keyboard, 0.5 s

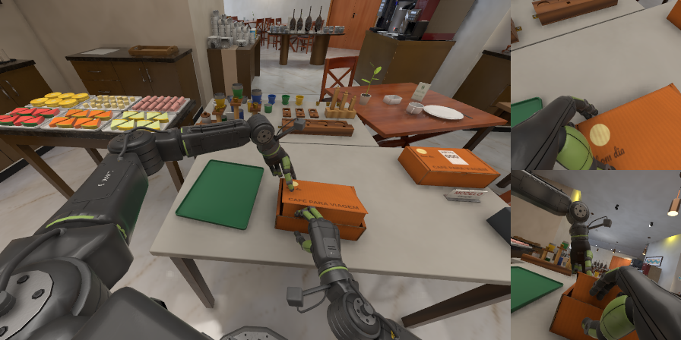R 121 455 279, -26 64 72, 17 -70 69, 36, tips 15 22 124, 24 72 125, 7 73 126, -10 40 66, -21 39 59. L 119 446 432, 37 78 -50, -21 -46 -86, 85, tips 15 3 124, 23 -97 126, 6 -97 125, -10 -40 66, -21 -39 60. Base. Head 25 42. Camera 1339, 0 67 74, 100 0 0

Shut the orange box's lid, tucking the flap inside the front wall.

R> a3 f3 s12 k3 j1 z2 middle 0 1 0 L> a2 f12 s4 i14 l3 x16 thumb -1 -1 0 middle 1 1 0
